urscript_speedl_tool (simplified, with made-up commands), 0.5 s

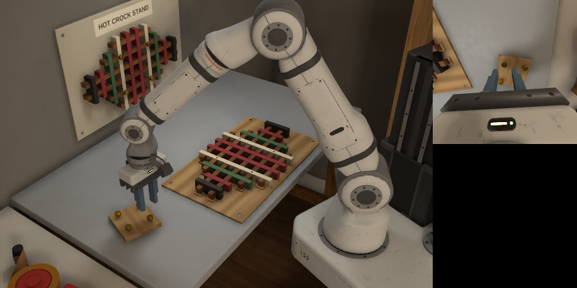R -183 792 924, -1 100 0, -65 0 -76, 30. Base. Camera 1671, -1 56 83, 100 2 0

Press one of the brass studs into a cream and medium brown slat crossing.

speedl(in_tool([0.000, -0.002, 0.075, 0.00, 0.00, 0.00]), a=5)
rq_move(186)
set_base([0.000, 0.000, 0.000])
